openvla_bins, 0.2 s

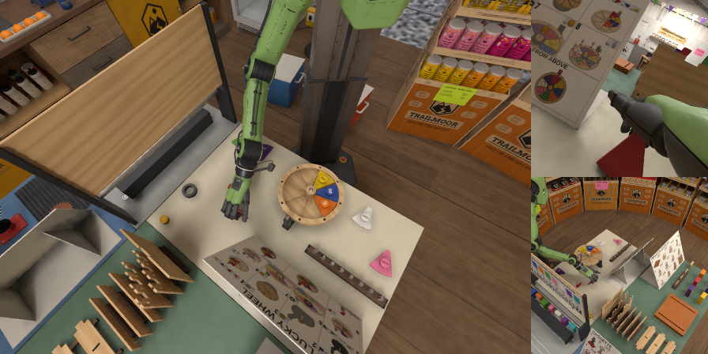R -78 118 850, 10 68 72, -57 63 -52, 0, tips 64 96 80, 23 80 105, 5 84 111, -13 79 106. Base. Camera 849, -6 -46 -89

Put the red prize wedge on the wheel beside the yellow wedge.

133 121 129 128 126 126 0 128 128 128 128 128 128 128 128 128 128 128 128 128 128 128
